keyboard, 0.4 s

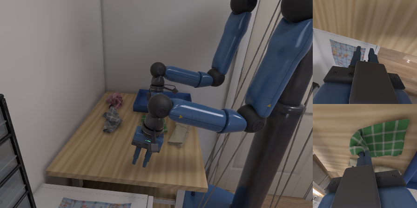R 27 499 884, 0 98 -21, -4 21 98, 3. L -25 497 555, -24 97 0, 97 24 -8, 26. Base. Camera 583, 3 44 90, 100 -6 0

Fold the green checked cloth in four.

R> a2 f3 w27 k4 e1
